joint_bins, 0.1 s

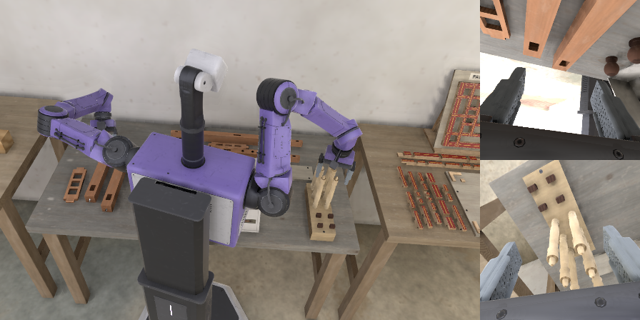R joints 160 -15 -40 126 47 -60 -40, 353 -414 279, 0 0 -100, 0 100 0, 94. L joints 123 83 35 87 60 139 -30, 304 500 148, -63 -29 -72, 40 -92 1, 76. Torso joints 720. Base. Camera -693 -307 1276, 70 16 -69, 29 -96 7

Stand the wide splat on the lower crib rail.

128 128 128 128 128 128 128 255 112 121 127 110 143 111 120 205 128 128 128 128
